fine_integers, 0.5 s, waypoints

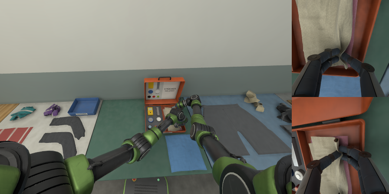R 680 -264 31, 16 27 -95, 10 -96 -26, 0, tips 0 -6 142, 12 5 144, -12 5 144. L 516 -271 30, 7 1 -100, 8 -100 0, 4, tips 0 11 145, 12 -10 146, -12 -10 146. Base. Camera 114 1 852, 67 3 -75, 4 -100 0
67991,-26361,3106,-28563,-1092,-2460,0,0,-646,14169,1152,480,14416,-1151,536,14427,51602,-27088,2963,-31342,-1327,-1109,403,0,1139,14485,1151,-994,14581,-1152,-955,14616,0,0,0

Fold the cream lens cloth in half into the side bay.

67980,-26359,3077,-28557,-1091,-2465,0,0,755,13440,1152,-707,13817,-1151,-566,13912,51672,-27897,2955,-31340,-1323,-1107,501,0,1167,14496,1151,-1028,14595,-1152,-970,14613,-2,-2,0
